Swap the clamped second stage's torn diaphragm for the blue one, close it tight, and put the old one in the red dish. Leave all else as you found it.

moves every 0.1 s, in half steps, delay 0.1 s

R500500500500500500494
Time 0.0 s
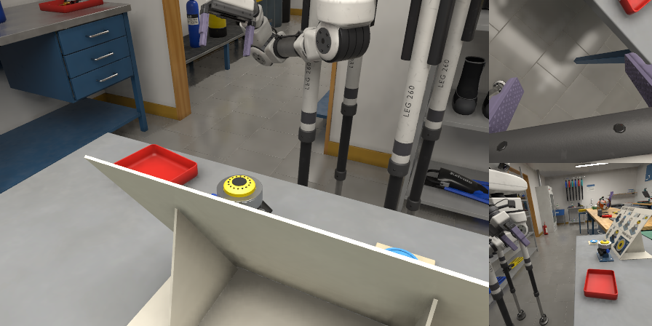C532 R488568489486588454414466461110e518589566

R502500481499506498500e504482509
R503500452496516497500e513448522
R503500425496526495500e508418525
R504500404493534495500e478416506
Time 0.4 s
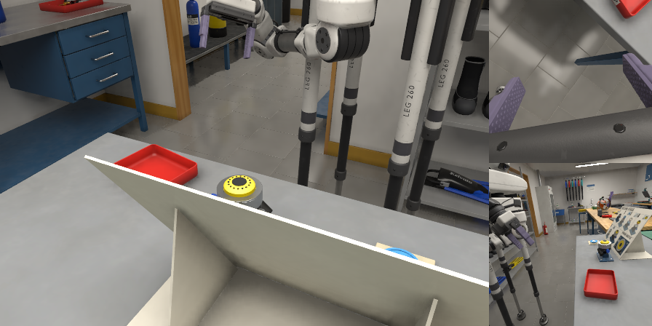C532 R488568482484587454411467468104e519583568

R504500394490538494500e453418485
R506500390490538494500
R506498390492538493500
R506498390490538494500
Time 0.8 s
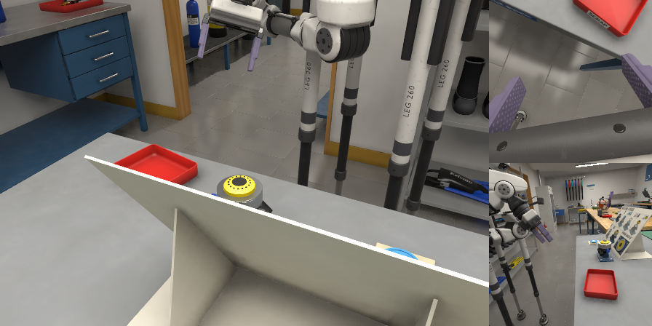C532 R489568460475586455405470495104e511565566

R505500391490538494500
R505500391490536494500
R505498391491536495500e426414389
R507498392493538495500e430422374
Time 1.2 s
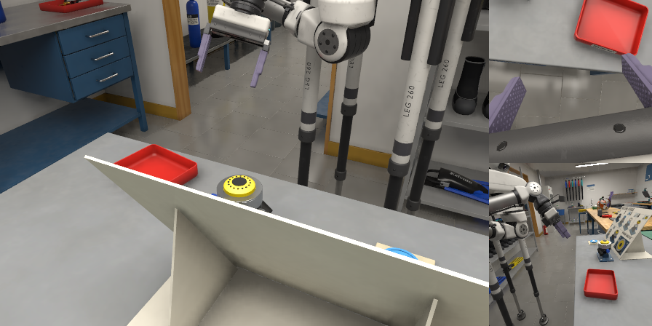C532 R490568437467585458406475523104e496542551

R507498392494538492500e440428364
R507500392497534490500e443456352
R509500391504530485500e445484342
R511502390511524477500e452508334
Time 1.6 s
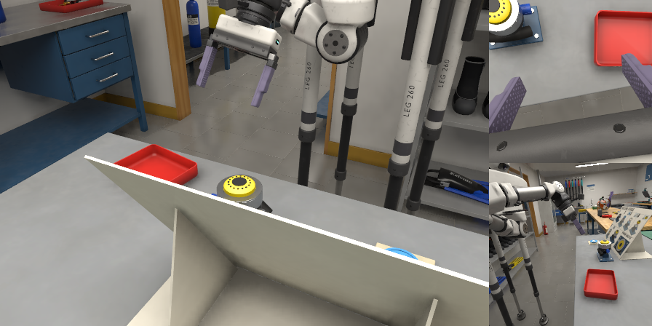C532 R492568414463586466414482547104e482528522

R514502391516520474500e468514338
R515504395518520473500e487506351
R515512404518520473500
R514524415517520472500
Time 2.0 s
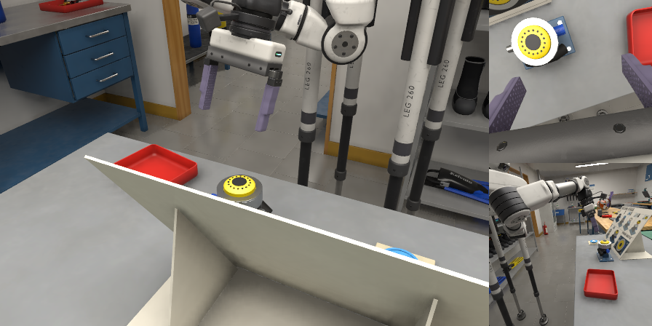C532 R495569391476595482420491559104e476530488

R512542434515520472500
R510560453516520474500
R507564474514516478500e500528460
R505556488510510484500e498520483
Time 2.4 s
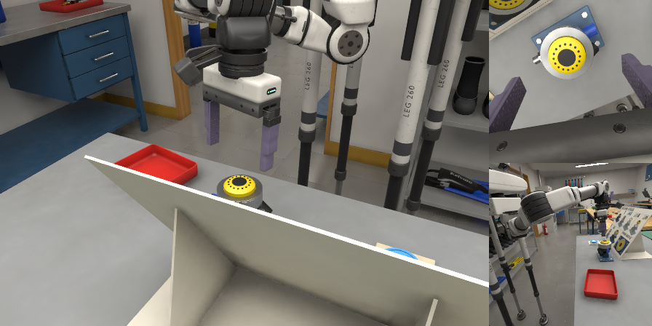C532 R497579379494600497429498570104e477534468

R503534496505506491500
R500514500
hold
R500500500
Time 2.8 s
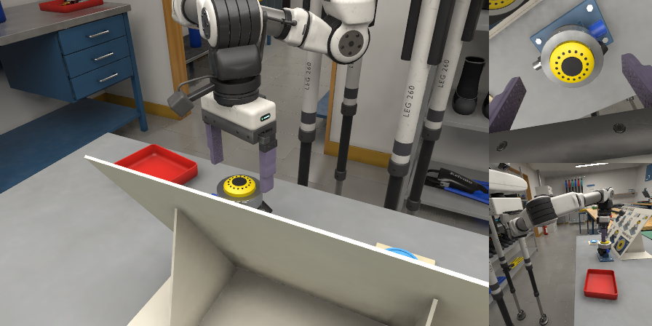C532 R498586378500600500431500573104e477537465

R500500500500500500484
R500506500500508500500
R498516501500522500500
R498522501500530500500
R497522499500534500500
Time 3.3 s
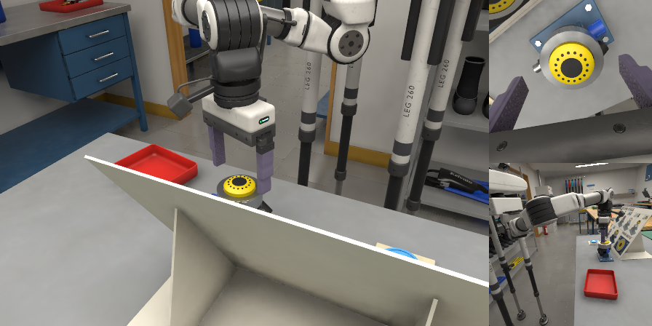C532 R498587378500600500437500578091e477537465

R497522499500534500500
R498524501500532500500
R500524500500528500500
R500522500500520500500
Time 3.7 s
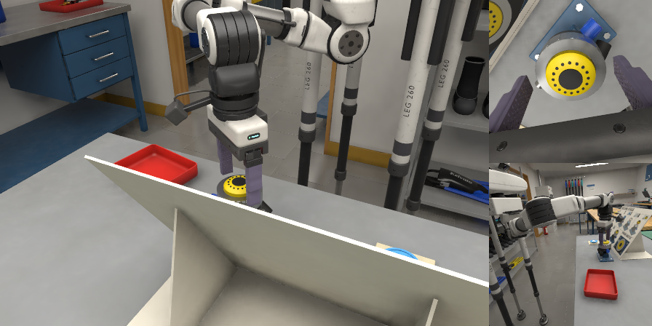C532 R497592378500600500458500591088e476538466

R502516499500510500500
R500506500500504500500
hold
R500500500500500500476
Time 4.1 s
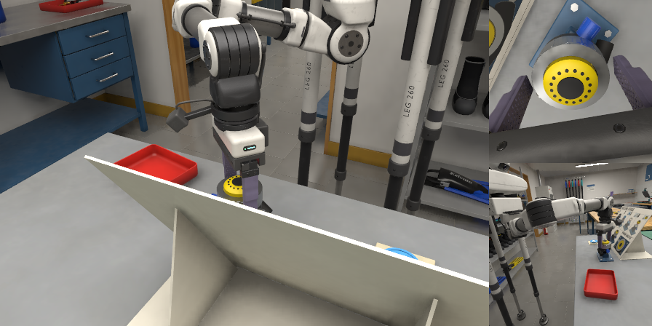C532 R497596378500600500467500594088e476538466

hold
hold
hold
hold
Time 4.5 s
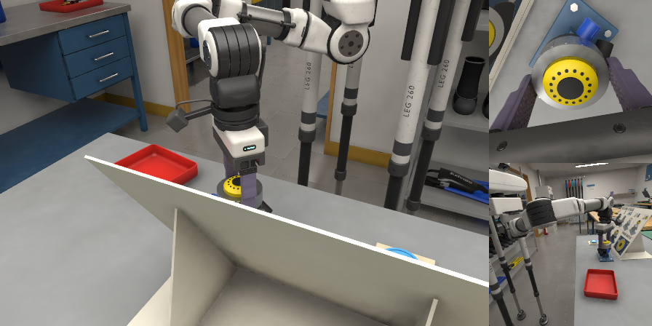C532 R497596378500600500467500594074e476539466

hold
R500500500500454500500
R500500500498410501500
R500500500497390499500
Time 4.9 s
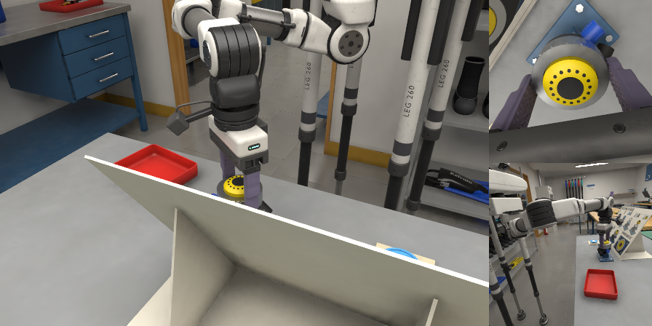C532 R497596378500600500439500579074e476540466

R500500500497390499500
R500500500497390499500
R500500500497390499500
R500500500497390499500
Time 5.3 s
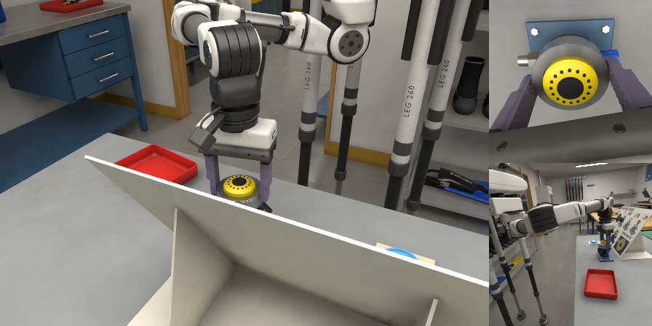C532 R497595378499600500402499520074e475543465

R500500500497390499500
R500500500497390499500
R500500500499390498500
R500500500500390500500
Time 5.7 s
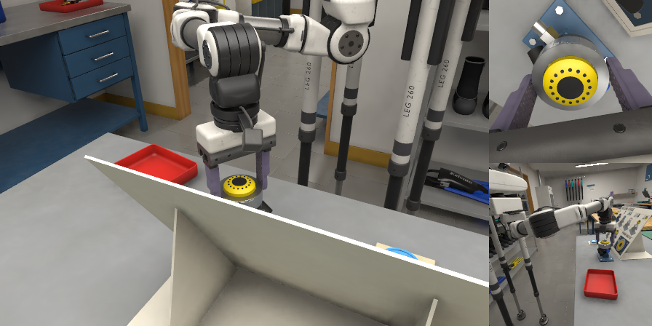C532 R497595378500600500418500443074e474547465

R500500500498388501500
R500500500498388501500
R500500500498390501500
R500500500497390499500
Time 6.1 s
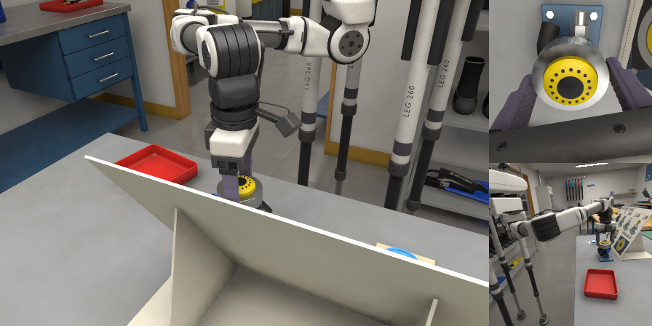C532 R497595378500600501486501401074e474550464

R500500500497390499500
R500500500496390500500
R500500500496390500500e499498503
R500500500496388500500e499488507
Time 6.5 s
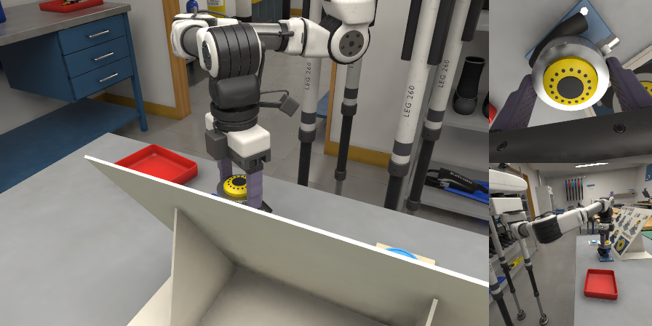C532 R497595378499600501562501422074e474552463

R500500500496388497500
R500500500496390497500
R500500500496398497500
R500500500499436498500
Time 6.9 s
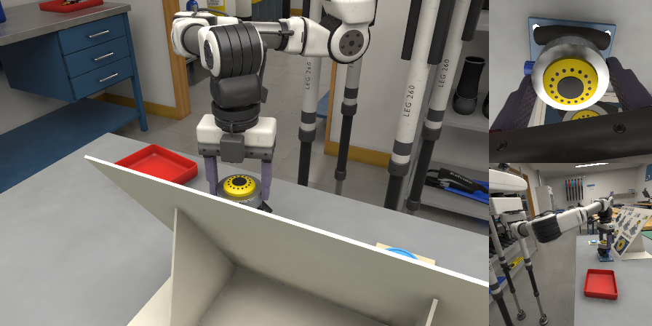C532 R497595378499600500600501491074e474551464

R500500500499476498500
hold
hold
R498500501501502497511
R500500500501510497500
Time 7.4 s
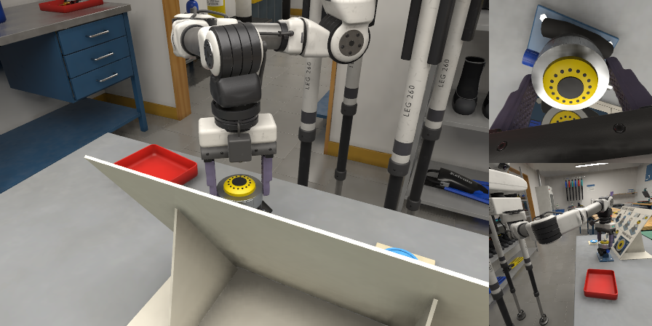C532 R497595378499600500599501511074e474552464

R500500500501548497500
R500500500501588497500
R500500500501608497500
R500498500502610499500
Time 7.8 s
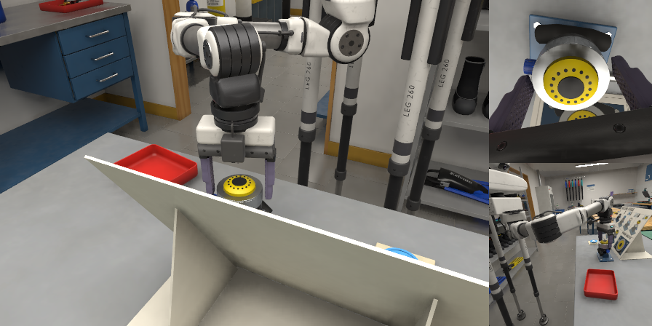C532 R497595378500600500595500467085e474550464

R500498500502610499500
R500500500502612499500
R500500500500612500500
R500500500500610500500
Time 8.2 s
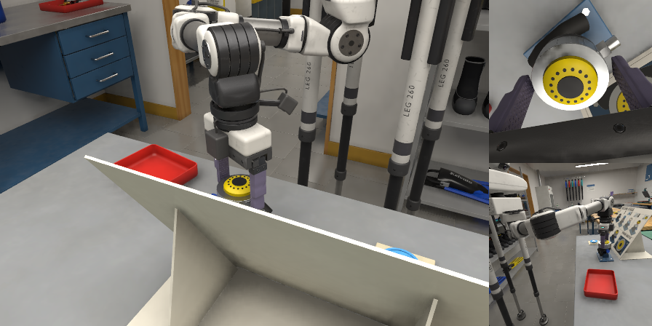C532 R497595378500600501550501413085e474548464

R501500502502610499500
R500500500502612499500
R500500500500612500500
R500500500500610500500e502488504
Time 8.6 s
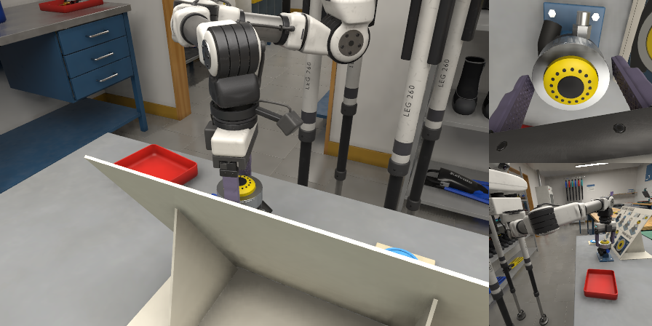C532 R497595378500600500461500408085e475543465

R500500500502610499500
R500500500502610499500
R500500500500610500500
R500500500500610500500
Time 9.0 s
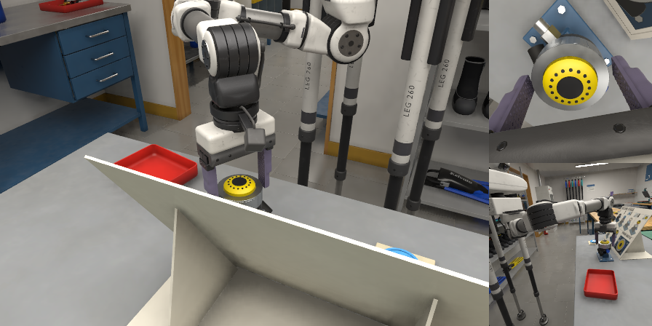C532 R497595378500600500410500456085e476540466

R500500500502612499500
R500500500502612499500
R502500499502610499500
R502498499502610499500
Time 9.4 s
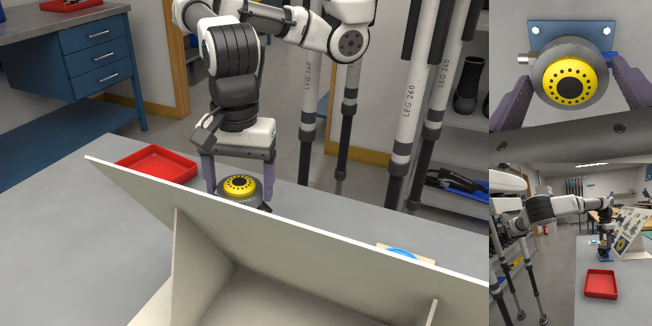C532 R497595378500600500407500536085e477535466

R500500500502610499500e502496499
R500500500500610500500e496510502
R500502500502612499500
R500498500502612499500e500500500
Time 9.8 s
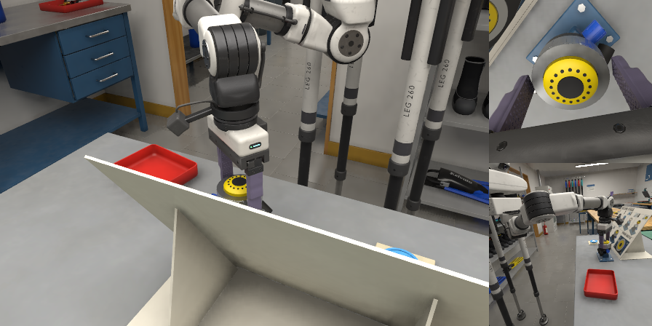C532 R497595378500600500462500592085e477533466

R500498500502610499500e497506499
R500502500502610499500
R500500500503610501500
R500498500503604501479
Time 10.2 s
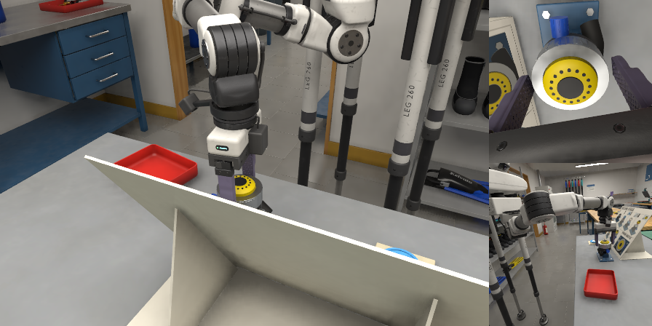C532 R497595378500600500541500591085e478532466

R500500500500572500500e504490500
R500502500500528500500
R498500501500466500500
R500498500500414500500
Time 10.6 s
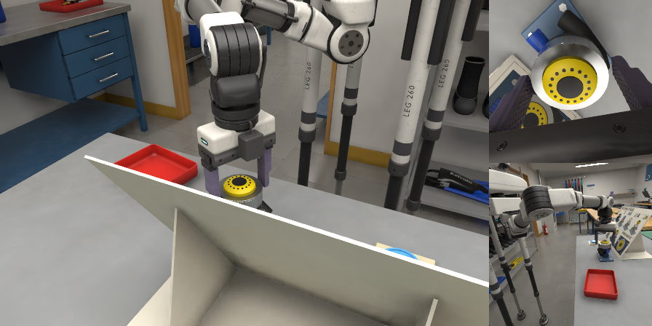C532 R497595378499600500579500561079e479530466

R500500500498390501500
R500500500498388501500
R500500500497388499500
R500500500497386499500
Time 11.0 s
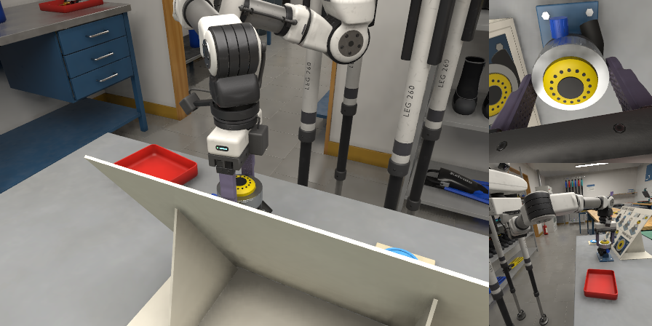C532 R497595378500600500523500597074e477534466

R500500500496386500500
R500500500496388500500
R500500500496388500500
R500500500495386498500
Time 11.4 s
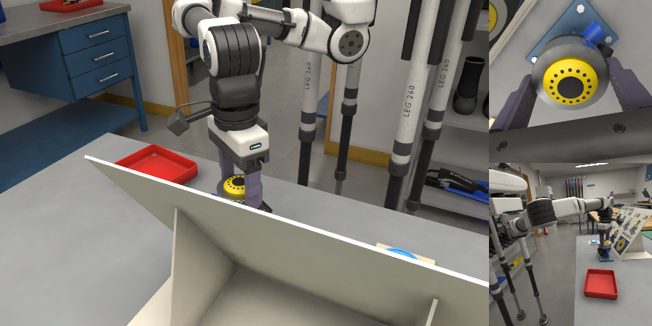C532 R497595378499600501444499583074e476539465

R500500500496386497500
R500500500496388497500
R500500500498388496500
R500500500498388496500
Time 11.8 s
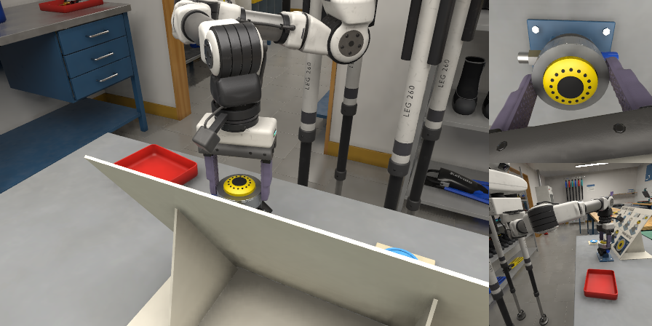C532 R497595378499600500401499514074e475543465

R500500500499388498500
R500500500499386498500
R500500500499386498500
R500500500499388498500
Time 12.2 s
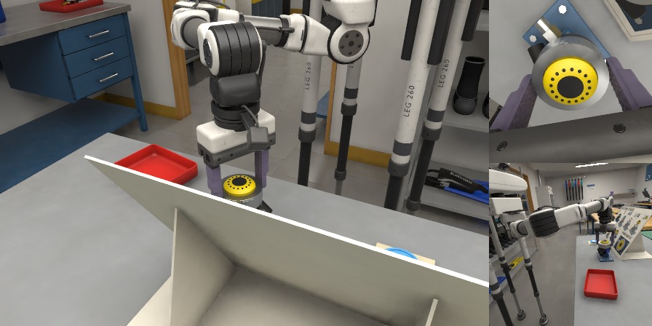C532 R497595378499600500423499436074e474547465

R500500500500388500500
R500500500498386501500
R500500500498386501500
R500500500498388501500
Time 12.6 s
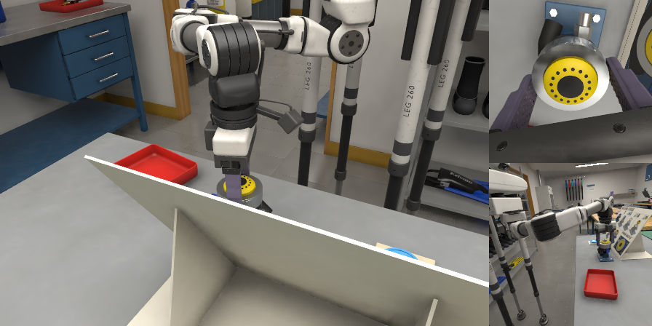C532 R497595378500600501506501400074e474550464

R500500500497388499500
R500500500497386499500
R500500500496386500500e499490507
R500500500496388497500
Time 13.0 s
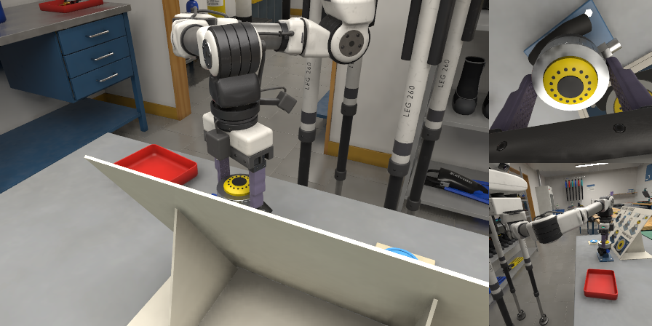C532 R497595378499600501571501430074e474552463

R500500500496388497500
R500500500499394498500
R500500500499432498500
hold
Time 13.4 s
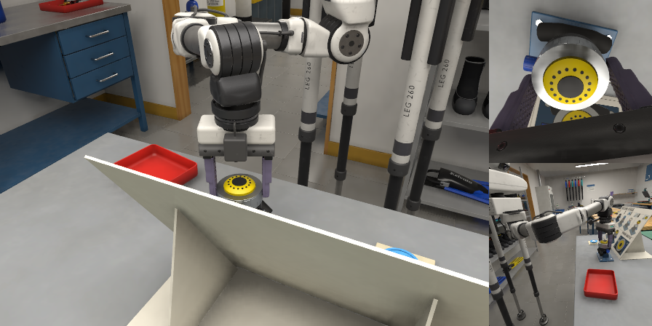C532 R497595378499600500600501503074e474551464

hold
R500500500499500498500
R500500500499500498511
R500500500499502498500
R500500500501510497500
R500500500501548497500
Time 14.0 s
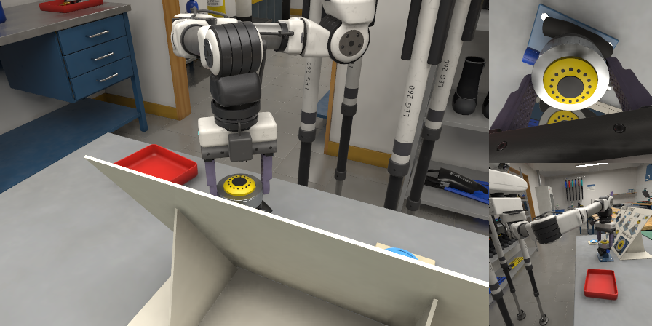C532 R497595378499600500599501514074e474552464

R500500500501588497500
R500500500502608499500
R500498500502612499500
R500498500500612500500
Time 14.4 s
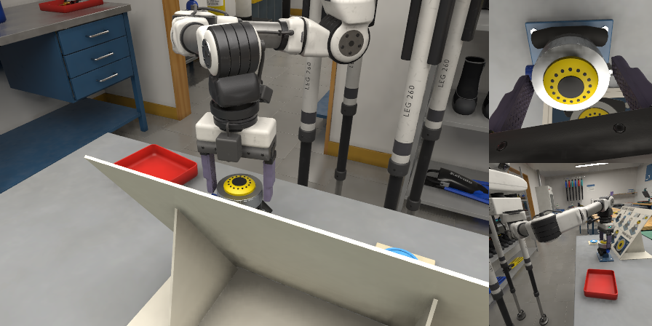C532 R497595378500600501592501461085e474550464

R500500500500612500500
R500500500502612499500
R500500500502612499500
R500500500502610499500
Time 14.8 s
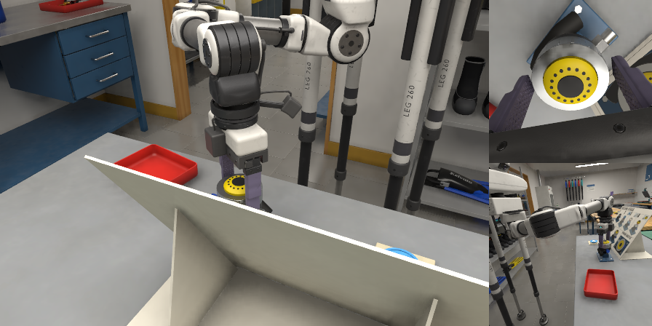C532 R497595378500600500523500403085e475546465

R501500502500610500500
R500500500500612500500
R500500500502612499500
R500500500502612499500
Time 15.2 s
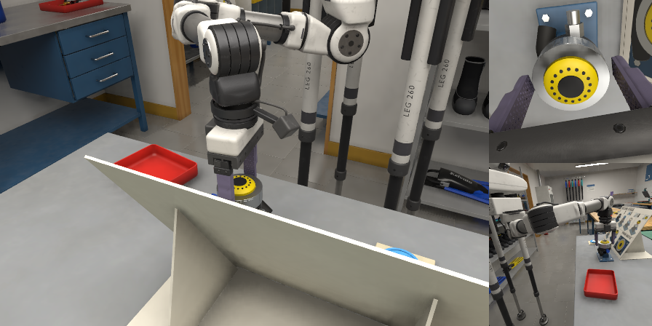C532 R497595378500600500445500417085e475541465

R500500500500612500500
R500500500500612500500
R500500500502610499500
R500500500502610499500
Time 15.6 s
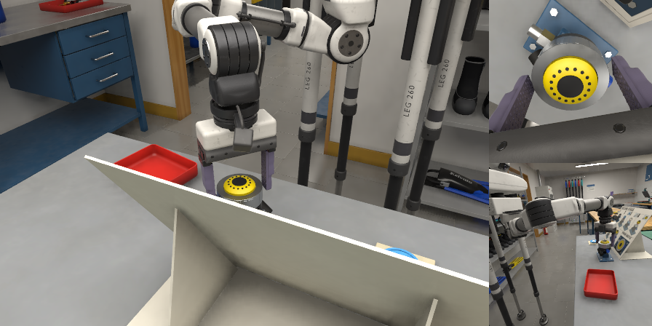C532 R497595378500600500403500474085e476538466

R500500500502612499500e505482502
R500498500500612500500
R500500500500612500500e505484502
R500500500502612499500e499504498
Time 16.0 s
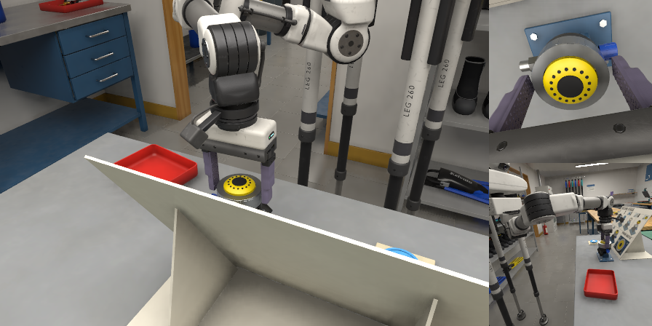C532 R497595378500600500415500553085e478533467

R502500499502610499500
R500500500502610499500e499502498
R500500500502612499500e499504498
R500500500502612499500
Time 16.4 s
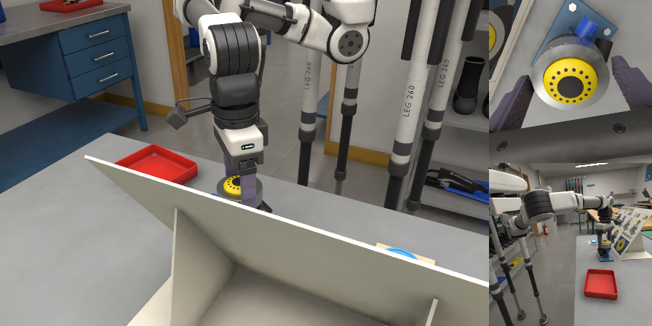C532 R497595378500600500491500600085e478533466

R500500500502612499500e508482498
R500498500502612499500
R500500500502604499479
R500500500500570500500
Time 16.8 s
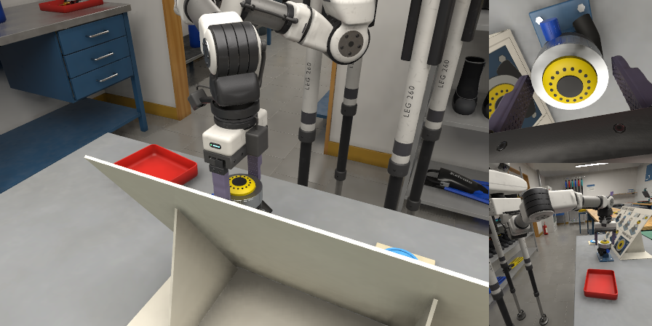C532 R497595378500600500567500574085e480528466

hold
R500500500500466500500
R500500500500414500500
R500500500500390500500
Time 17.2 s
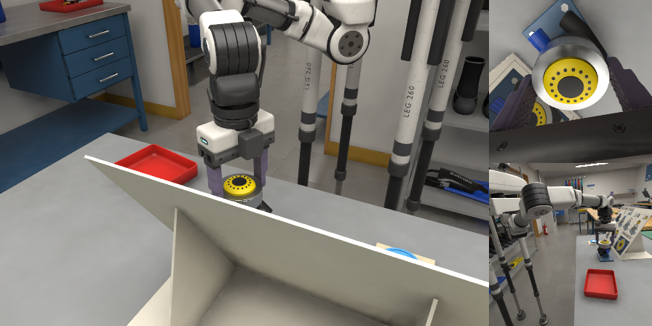C532 R497595378500600500575500567074e480528467

R500500500498386501500
R500500500498388501500
R500500500498388501500
R500500500497386499500
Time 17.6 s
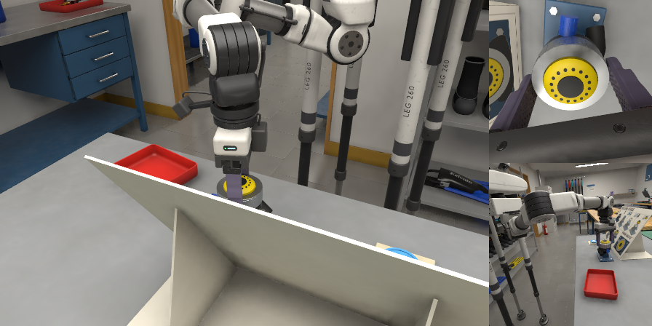C532 R497595378500600501503499600074e478534466

R500500500497386499500
R500500500496388500500
R500500500495388498500
R500500500496388497500
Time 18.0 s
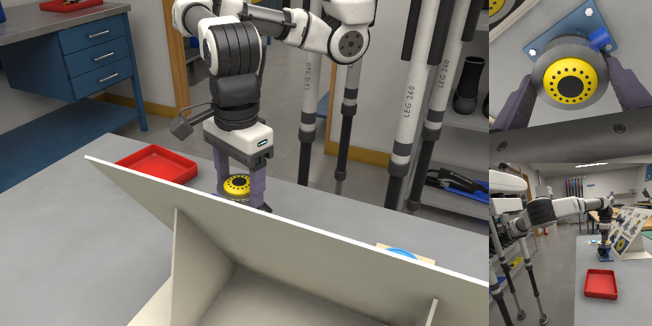C532 R497595378499600501428499569074e476539465

R500500500496386497500
R500500500498386496500
R500500500498388496500
R500500500499388498500
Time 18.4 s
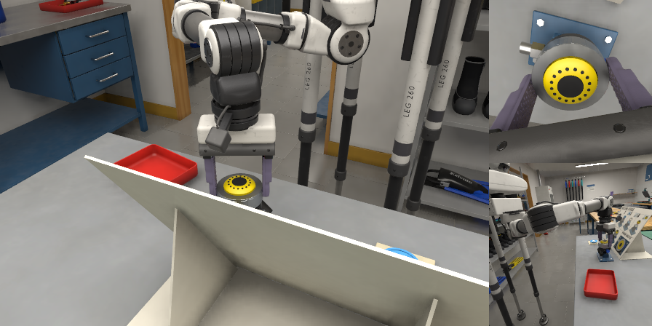C532 R497595378499600500400499493074e475543465

R500500500499388498500
R500500500499388498500
R500500500499386498500
R500500500500386500500
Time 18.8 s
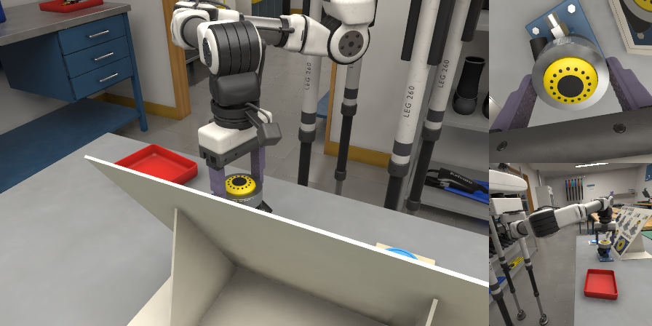C532 R497595378500600500446500416074e474548465

R500500500498388501500
R498500501498388501500
R498500501498386501500
R500500500497386499500
